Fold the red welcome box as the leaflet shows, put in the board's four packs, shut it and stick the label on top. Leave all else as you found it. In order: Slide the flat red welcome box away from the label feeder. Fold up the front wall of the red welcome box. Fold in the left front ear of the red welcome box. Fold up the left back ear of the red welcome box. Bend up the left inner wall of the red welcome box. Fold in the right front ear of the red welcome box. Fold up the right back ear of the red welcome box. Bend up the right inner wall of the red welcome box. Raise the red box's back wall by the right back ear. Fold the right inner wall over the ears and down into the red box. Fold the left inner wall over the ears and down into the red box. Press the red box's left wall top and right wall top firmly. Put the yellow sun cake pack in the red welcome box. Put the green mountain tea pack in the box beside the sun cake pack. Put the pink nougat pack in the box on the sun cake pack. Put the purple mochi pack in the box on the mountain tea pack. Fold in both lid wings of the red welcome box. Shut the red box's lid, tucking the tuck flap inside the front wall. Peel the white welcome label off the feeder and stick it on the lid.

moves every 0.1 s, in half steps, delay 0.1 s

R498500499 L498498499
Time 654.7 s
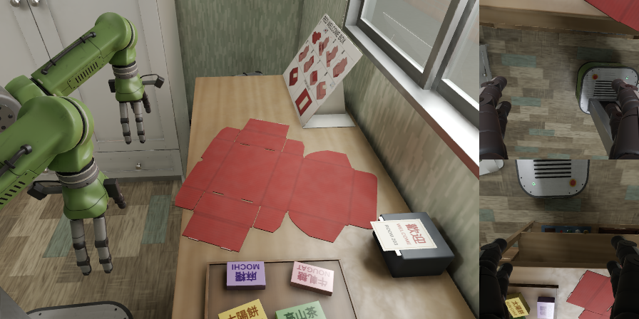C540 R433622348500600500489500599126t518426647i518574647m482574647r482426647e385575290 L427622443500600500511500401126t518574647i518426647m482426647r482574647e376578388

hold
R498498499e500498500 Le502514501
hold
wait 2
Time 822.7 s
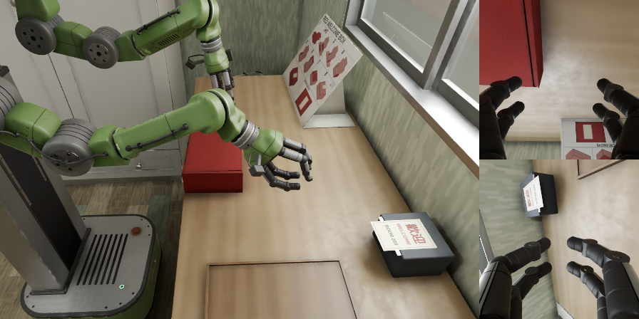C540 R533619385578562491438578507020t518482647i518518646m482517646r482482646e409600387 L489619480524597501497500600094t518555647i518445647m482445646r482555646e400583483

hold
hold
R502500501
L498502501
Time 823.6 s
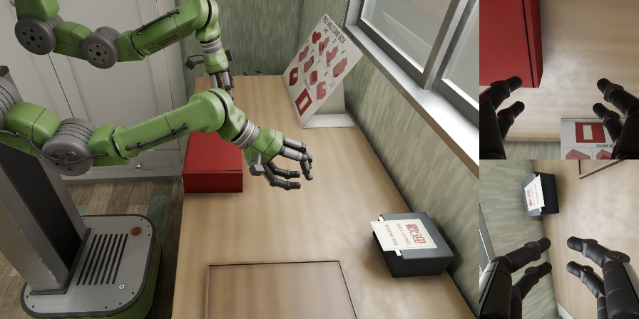C540 R533619385578562491439579507020t518482647i518518646m482517646r482482646e409600387 L488619480524597501497500600094t518555647i518445647m482445646r482555646e400583483

B501489505
B502477509
B503465514
B505455517
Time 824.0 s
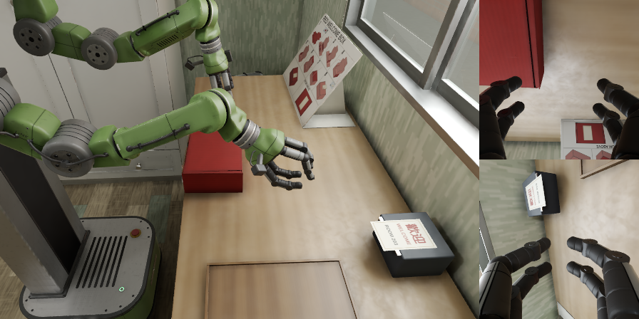C540 R534618384578562492439579506020t518482647i518518646m482517646r482482646e411600383 L488619478524597500496501600094t518555647i518445647m482445646r482555646e400583479

L500496490 B506448520
B506443523
B506441524
B506442524
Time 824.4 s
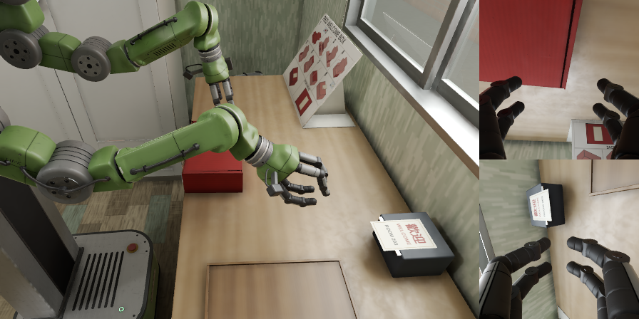C540 R540619372579562497438579503020t518482647i518518646m482517646r482482646e417600365 L489619463524597502490500599094t518555647i518445647m482445646r482555646e401583459

B506444522
B506449520
B505457517
B503467514
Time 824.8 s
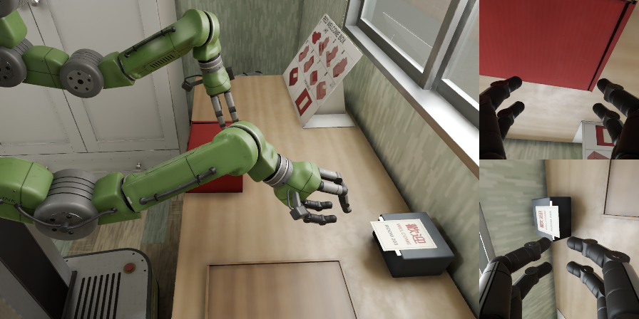C540 R548619360579562502438579498020t518482647i518518646m482517646r482482646e425600345 L490619447524597504483500599094t518555647i518445647m482445646r482555646e402583438

B502477509
B501489504
hold
hold
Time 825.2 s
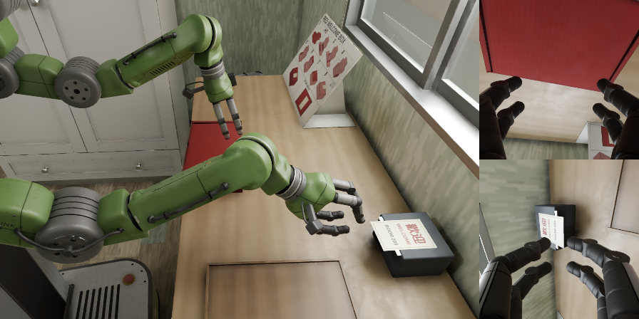C540 R552619355579562505438579497020t518482647i518518646m482517646r482482646e429600336 L491619441524597505480500598094t518555647i518445647m482445646r482555646e404583429

hold
hold
hold
R521530492e518510500 Le504508502
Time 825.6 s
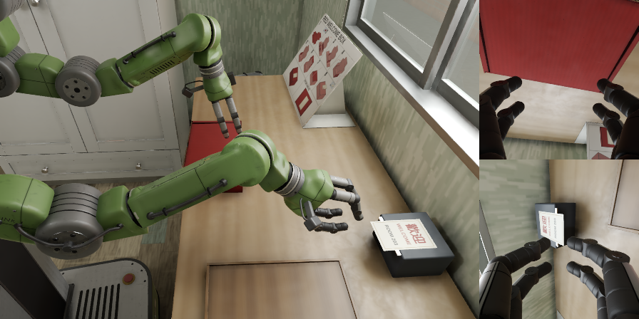C540 R551619356579562504438579496020t518482647i518518646m482517646r482482646e429600337 L491619442524597504480500598094t518555647i518445647m482445646r482555646e404583429

R544558492
R552566494
R554558495
R550546498
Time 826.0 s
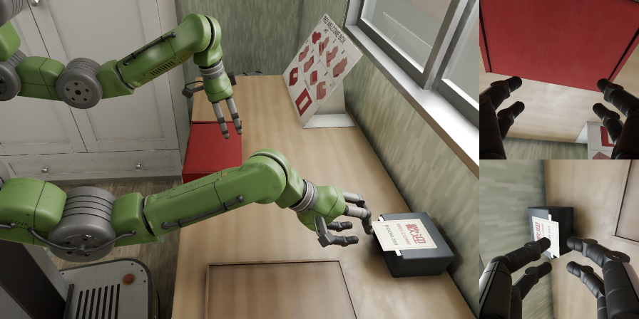C540 R559629354578562504438579496020t518482647i518518646m482517646r482482646e435601337 L491619441524597505480500598094t518555647i518445647m482445646r482555646e404584429

R548528500
R544512500
R534502501
R518498502
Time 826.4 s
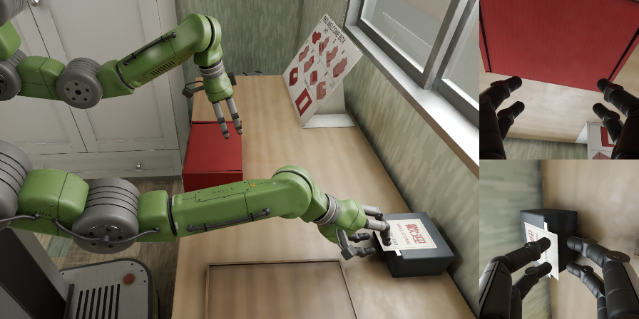C540 R571637354579562504438579496020t518482647i518518646m482517646r482482646e445596338 L491619441524597505480500598094t518555647i518445647m482445646r482555646e404584429

hold
hold
hold
hold
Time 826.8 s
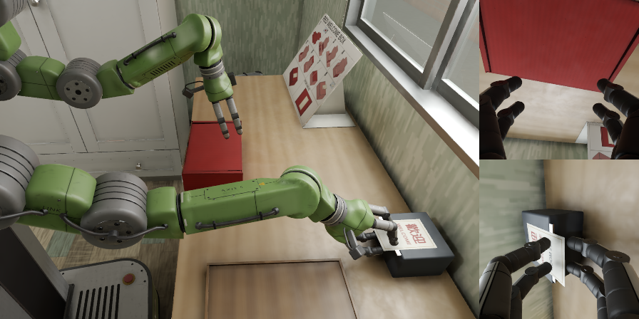C540 R573637355579562504438579496020t518482647i518518646m482517646r482482646e448594338 L491619441524597505480500598094t518555647i518445647m482445646r482555646e404584429

hold
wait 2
R496496500
hold
hold
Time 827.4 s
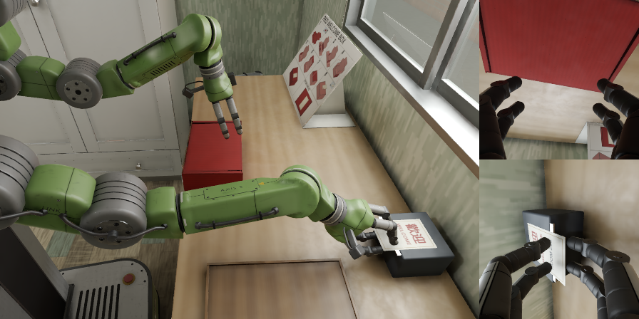C540 R573636355579562504438579496020t518482647i518518646m482517646r482482646e448594338 L491619441524597505480500598094t518555647i518445647m482445646r482555646e404584429

hold
Rt500505500i500495500m500495500r500504500
R498498498
Rt500505500r500505500
Rt500505500i500495500m500495500r500505500
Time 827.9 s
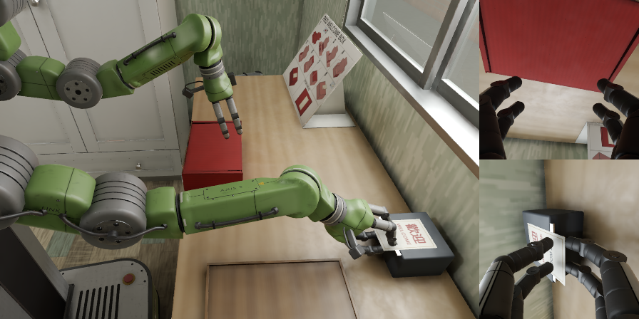C540 R573636354579562504438579496012t518487647i518514646m482514647r482485646e447594338 L491619441524597505480500598094t518555647i518445647m482445646r482555646e404584429

Rt500505500i500495500m500495500r500505500
Rt500505500i500495500m500495500r500505500
Rt500505500i500495500m500495500r500505500
Rt500501500i500495500m500495500r500505500
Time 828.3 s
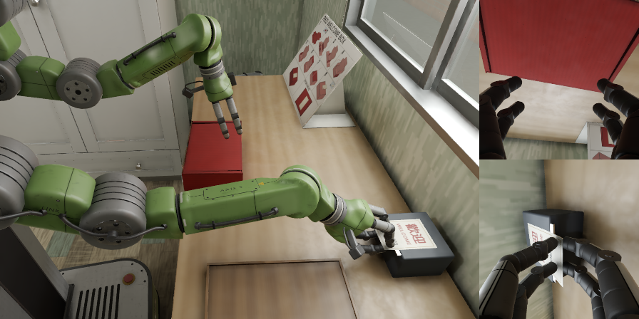C540 R573636354579562504438579496002t518492647i518510647m482509647r482490647e447594338 L491619441524597505480500598094t518555647i518445647m482445646r482555646e404584429

Ri500495500m500499500r500505500
Rt500504498i500496498m500496498r500503498
Rt500508497i500492496m500491496r500508496
Rt500511495i500488493m500486493r500512494
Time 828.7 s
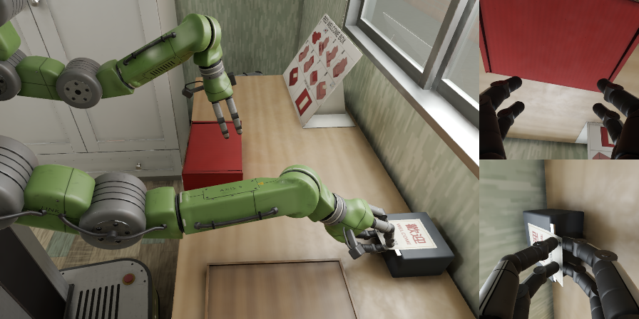C540 R573636354579562504439579496000t518492647i518508647m482508647r482492647e447594338 L491619441524597505480500598094t518555647i518445647m482445646r482555646e404584429

R498498500t500511495i500487493r500513494
Rr500512494
Ri500488494
R496498500t500509496
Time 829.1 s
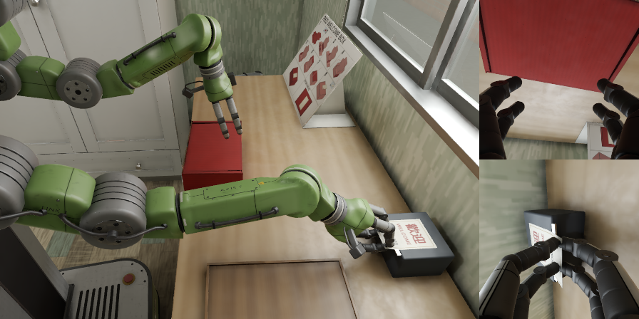C540 R573636354579561504439579496000t518494646i518507646m482506646r482493646e448594338 L491619441524597505480500598094t518555647i518445647m482445646r482555646e404584429

hold
R496498500
R496496500
R496496500
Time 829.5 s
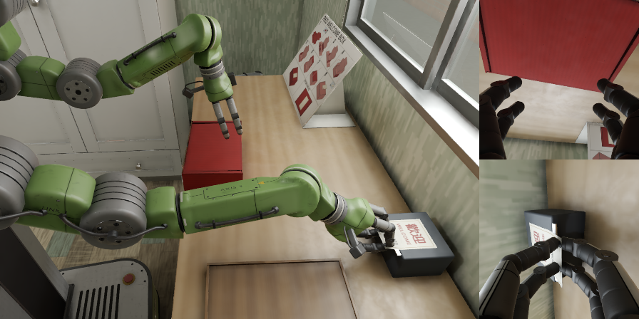C540 R573635354579561504439579496000t518493647i518507646m482506646r482493646e447594338 L491619441524597505480500598094t518555647i518445647m482445646r482555646e404584429

R496496500
R496494500
R498488500
R500474500
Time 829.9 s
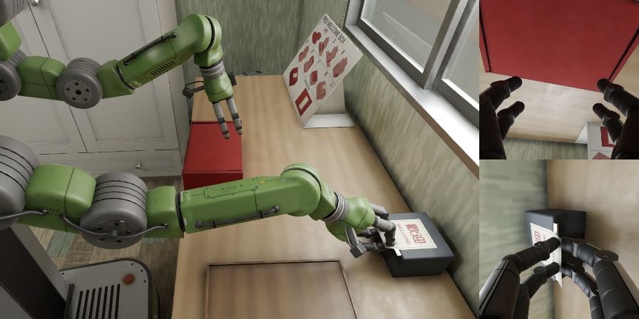C540 R573635354579562504438579496000t518494647i518506646m482506646r482493646e448594338 L491619441524597505480500598094t518555647i518445647m482445646r482555646e404584429

R502462500
R506458499502500500500
R510454501t500509496m500491496
R518450502
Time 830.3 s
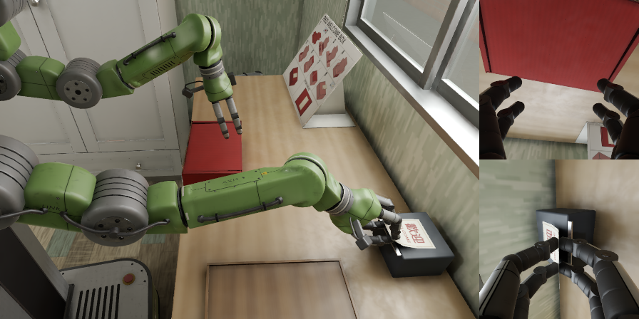C540 R575628354579562505438579497000t518494646i518506645m482505645r482493646e449592338 L491619441524597505480500598094t518555647i518445647m482445646r482555646e404584429

R516446501
R508442499
R494438501
R478438498500500502500
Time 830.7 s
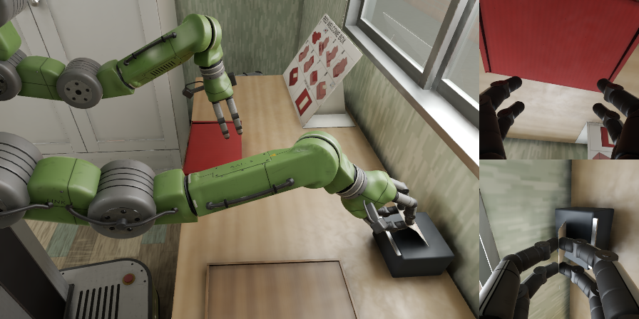C540 R578616355579562505438579497000t518494646i518506645m482505645r482493646e452588339 L491619441524597505480500598094t518555647i518445647m482445646r482555646e404584429

R456448498
R436458499498500504500
R420472509498498504500
R412484522500498504500
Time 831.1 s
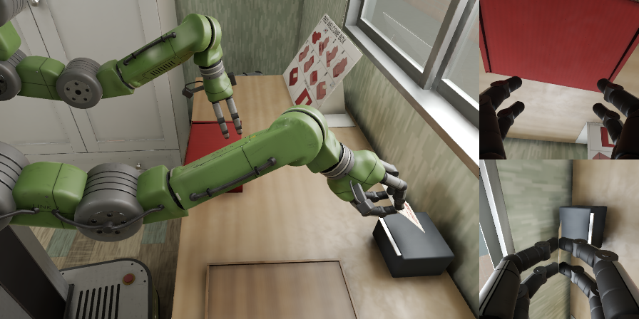C540 R567605355577563505437577497000t518494646i518506645m482505645r482493646e447589338 L491619441524597505480500598094t518555647i518445647m482445646r482555646e404584429

R407494534500496502500
R401502544500494502500i500490495r500512494
R400506551500494502500
R400506551498494500500
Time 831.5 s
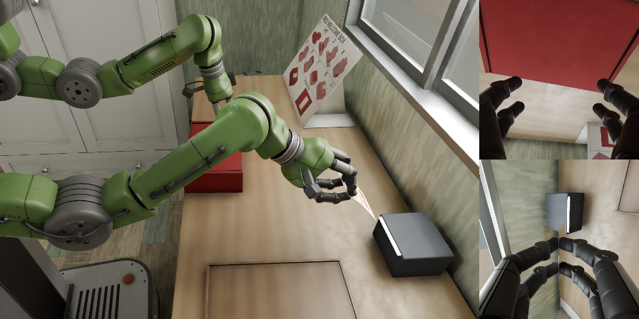C540 R546605363576564508436577495000t518494646i518506645m482505645r482493646e433596339 L491619441524597505480500598094t518555647i518445647m482445646r482555646e404584429

R400508551498494500500
R400508551500494502500
R400506551502494502500
R398508551500494500500
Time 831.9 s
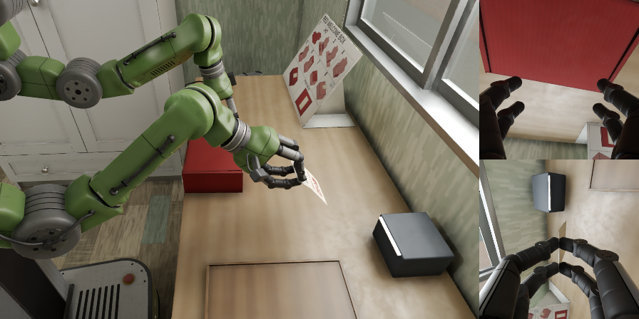C540 R524606374576564511436577491000t518494646i518506645m482505645r482493646e417602339 L491619441524597505480500598094t518555647i518445647m482445646r482555646e404584429

R398508551500494500500
R400508551500494502500
R400506549500494500500
R400506551500494500500
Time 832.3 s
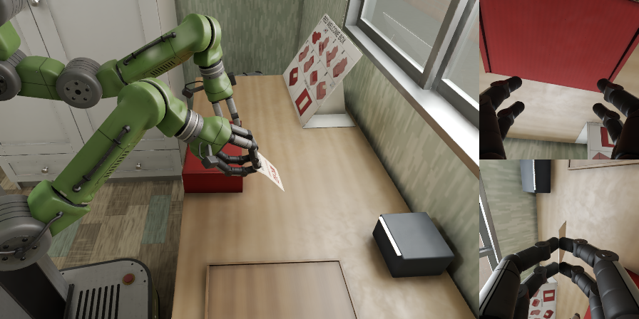C540 R502607385575564514437577489000t518494646i518506645m482505645r482493646e403605336 L491619441524597505480500598094t518555647i518445647m482445646r482555646e404584429

R423506539
R463504517
R490502503
hold
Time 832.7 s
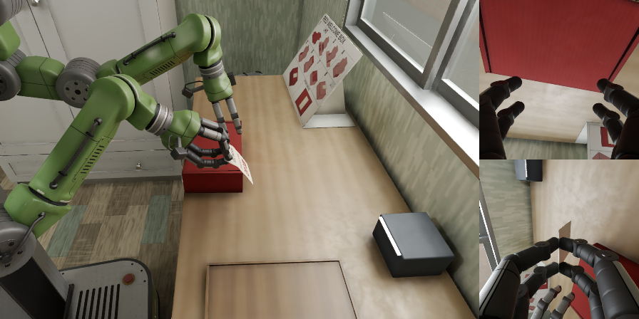C540 R489608391575564515437577488000t518494646i518506645m482505645r482493646e397605332 L491619441524597505480500598094t518555647i518445647m482445646r482555646e404584429

R498500500500498500500
hold
hold
B500503499
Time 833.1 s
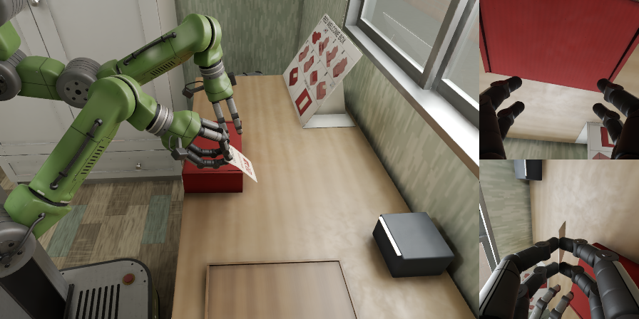C540 R489608392575564516437577487000t518494646i518506645m482505645r482493646e397605332 L491619441524597505480500598094t518555647i518445647m482445646r482555646e404584429

B499511495
B498523490
B497534485
Rt500510495i500490496m500492497r500513494 B496544481
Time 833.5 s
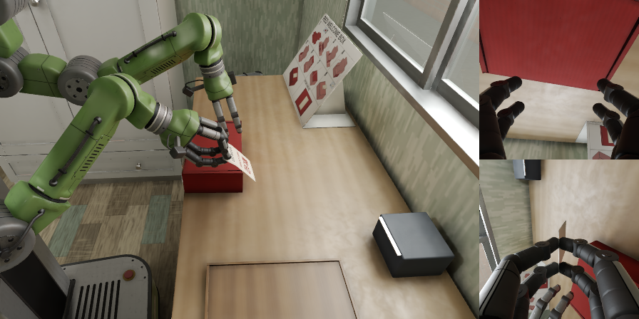C540 R488609394575564515437577489000t518494646i518506645m482505645r482493646e395605336 L491619444524597505482499598094t518555647i518445647m482445646r482555646e404584433

B495551478
B495556476
B495559474
B495560473
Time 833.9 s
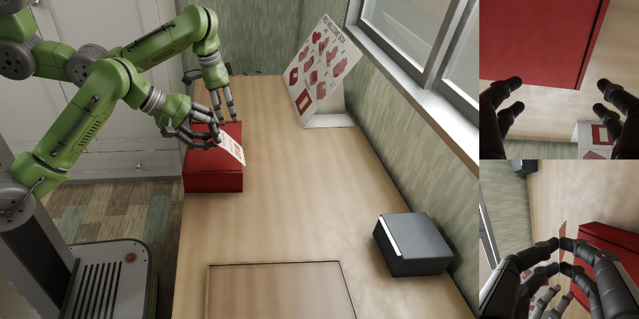C540 R483608407576564510436577492000t518495646i518506646m482506646r482494646e386605355 L489619457524597503488500599094t518555647i518445647m482445646r482555646e401584452

B495557474
B496553477
B496547480
B497538483
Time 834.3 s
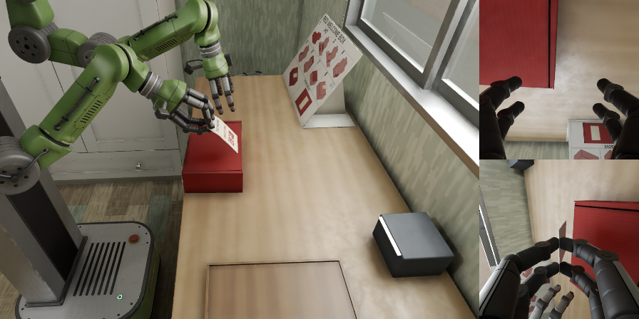C540 R478608424577564503436577497000t518495646i518506646m482506646r482494646e378605378 L488619473524597500497500600094t518555647i518445647m482445646r482555646e401584473

B497527487
B498516493
hold
hold
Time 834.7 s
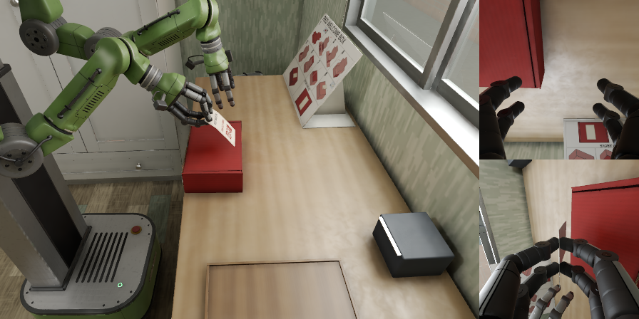C540 R477608431577564500436577500000t518495646i518506646m482506646r482494646e374605390 L488619479524597500500500600094t518555647i518445647m482445646r482555646e401584484

hold
hold
hold
hold
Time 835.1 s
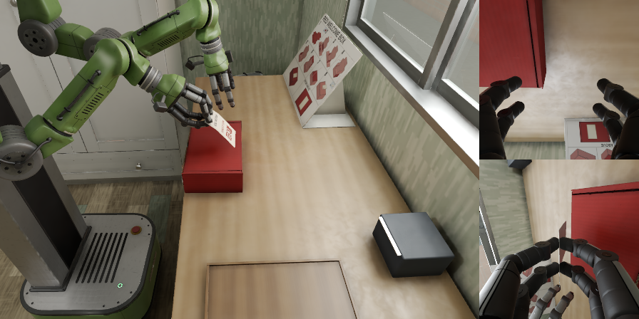C540 R477608429577564501436577500000t518495646i518506646m482506646r482494646e374605390 L489619478524597500500500600094t518555647i518445647m482445646r482555646e401584484

hold
hold
hold
R506520498
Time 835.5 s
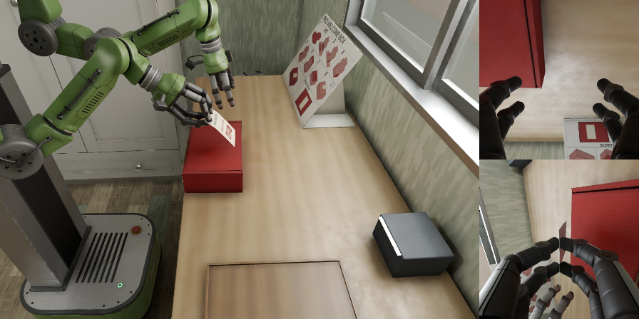C540 R477608430577564501436577500000t518495646i518506646m482506646r482494646e374605390 L488619479524597500500500600094t518555647i518445647m482445646r482555646e401584484

R511540501
R507542502
R501534502
R492532500
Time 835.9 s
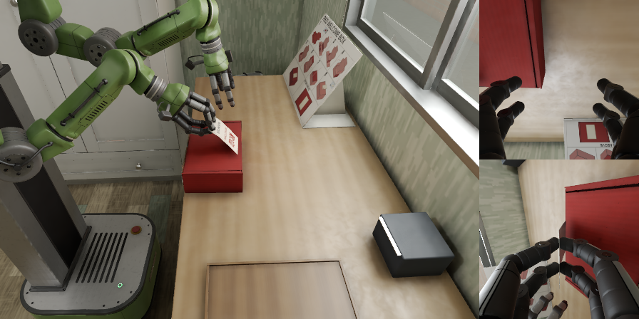C540 R479615430576564501436576500000t518495646i518506646m482506646r482494646e374607390 L489619479524597500500500600094t518555647i518445647m482445646r482555646e401584484

R483532499 L498498494
R479532500 L498502473500500508500
R477532500501500502500 L501508452501500516500
R479532498499500504500 L504510443499500519500
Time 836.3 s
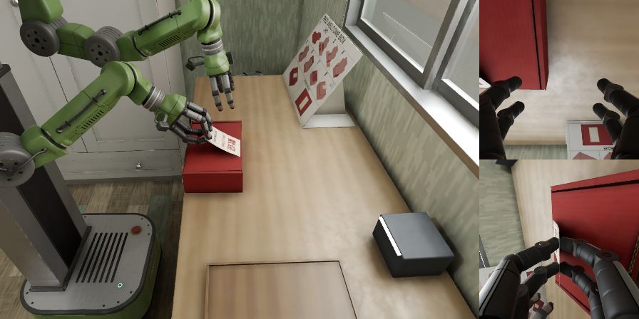C540 R476622430577564501436577500000t518495646i518506646m482506646r482494646e370608387 L488619476522598500500500600094t518555647i518445647m482445646r482555646e402583483

R479532498500500506500 L504512441499500519500
R479530500500500508500 L502510441501500518500
R484526501500500508500 L502512441501500518500
R490516501 L501516448498500515500
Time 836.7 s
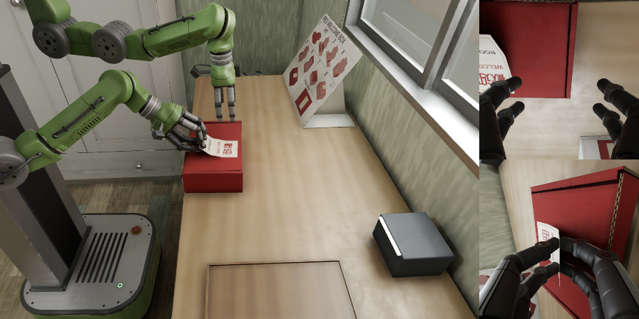C540 R471630430573568500432573500000t518495646i518506646m482506646r482494646e367609385 L489623462505600501500499600094t518555647i518445647m482445646r482555646e411577478

L502524456499500511500
L500534463
L500538471
L499536484
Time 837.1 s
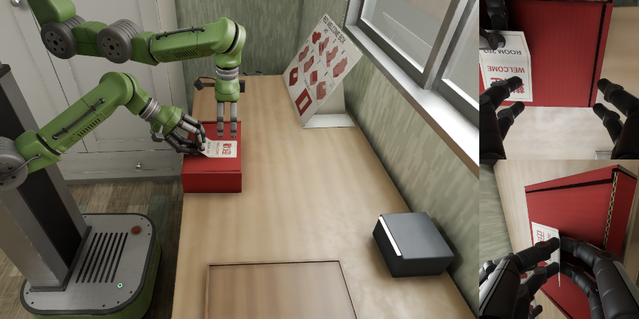C540 R471632430572569500431572500000t518495646i518507646m482506646r482494646e367609384 L490629452498600501500499600094t518555647i518445647m482445646r482555646e417575473

L500530492
L498528499
L496526501
L496526501
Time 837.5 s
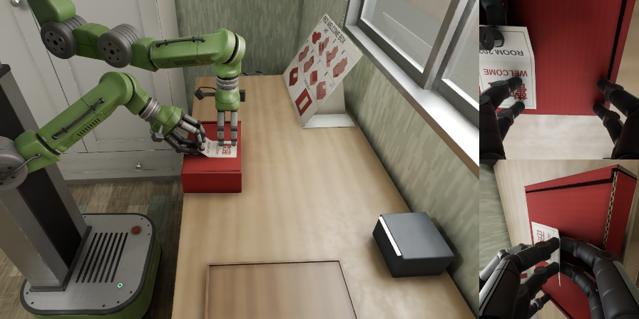C540 R471632430572569500431572500000t518495646i518507646m482506646r482494646e367609384 L490634450499600499500501600094t518555647i518445647m482445646r482555646e417578472

L496526501i500499500
Rm500490495r500513493 Li500498500m500499501
Lm500498501r500499501
Rt500507497i500492497m500492497r500510495
Rt500502499i500497499m500497499r500503499 Li500497501r500499502
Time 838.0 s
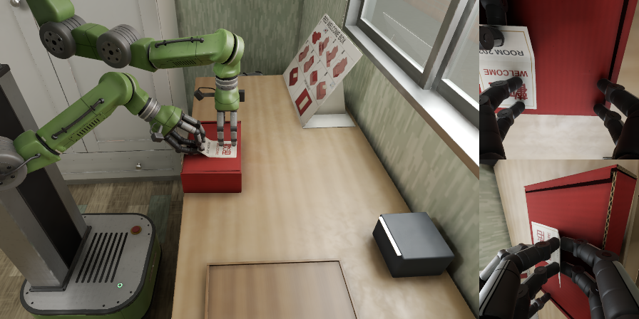C540 R470632430572569500431572500000t518495646i518507646m482506646r482494646e367609385 L490634450500600499500501600093t518555647i518446646m482445646r482556646e417578472

R500496500t500499500i500501500m500501500r500499500
Rt500499500i500501500m500501500r500499500
R502496499t500498500i500502500m500502500r500498500 Li500496500m500497501
R502496499t500497500i500502500m500502500r500498500
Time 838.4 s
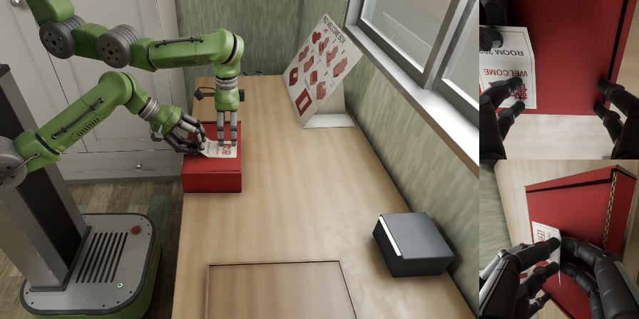C540 R470632430572569501431572500000t518494646i518509647m482508647r482492646e367609385 L490634450500600499500501600093t518555647i518446647m482445647r482556647e417578472

R502496499t500493500i500506499m500506500r500494500 Lr500499501
Rt500493500i500508499m500507500r500494500
R502498499t500494500i500508499 Li500496500
R502496499r500497500 Li500495500m500497500
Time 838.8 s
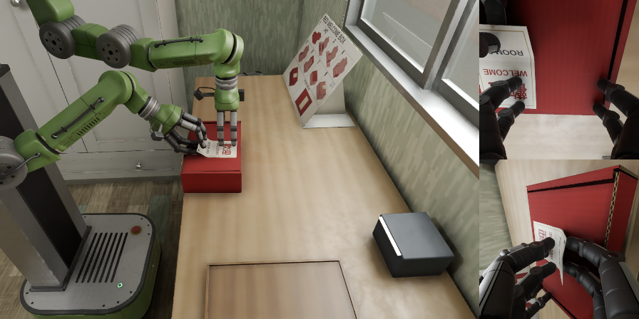C540 R471631430572569501431572500013t518487646i518516647m482513647r482487646e367609385 L490634450501600499500501600094t518555647i518445647m482445647r482555647e417578472

Ri500503499
R498504499r500499500
R496508499
R494504500i500500499 Li500495500m500497500
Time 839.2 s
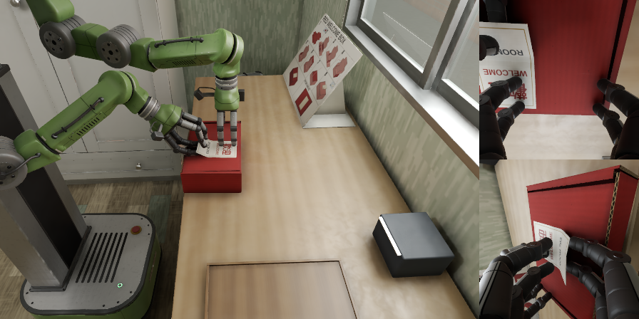C540 R470631430572569501431572500018t518485646i518519646m482516647r482485646e367609385 L490634450500600499500501600094t518555647i518445647m482445647r482555647e417578472

R492496500
R489494499i500499500 Lr500500501
R491496498i500497501 Li500494500m500496500
hold
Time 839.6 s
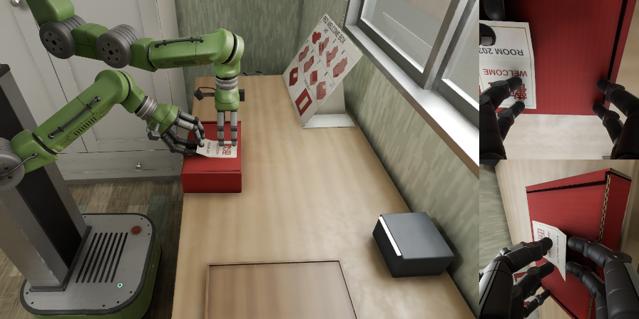C540 R468630430572569501431572500018t518485646i518519646m482516647r482485646e366609384 L490634450500600499500501600094t518555647i518445647m482445647r482555647e417578472

hold
hold
Ri500499500 Lr500501500
Li500494499
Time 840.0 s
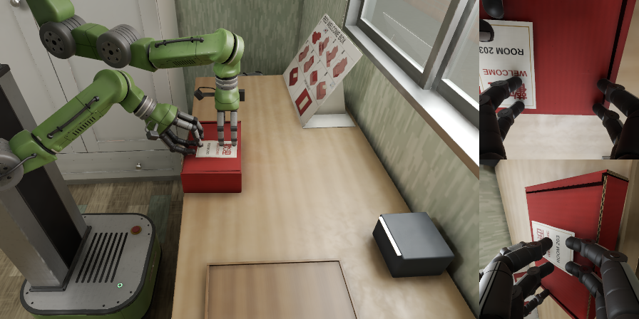C540 R468630430572569500431572500015t518485646i518516647m482516647r482485646e366609383 L490634450500600500500500600094t518555647i518445647m482445647r482555647e417578472

R506502498
hold
R504502499
Li500493500
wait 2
R498498499500500506500 Lr500502501
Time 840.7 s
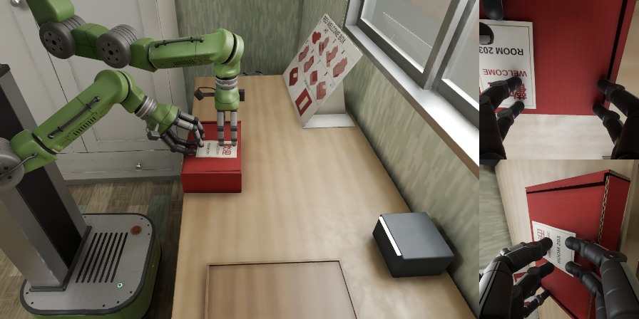C540 R468630430572569500431572500015t518485646i518516647m482516647r482485646e366609384 L490634450501600499500501600094t518555647i518445647m482444647r482555646e417578472

R489492499500500513500 Li500493499
R506484500500500521500 L497510503
R535480500500500527500 L498488509
R559484502500500529500 L496470530500498500500i500498500
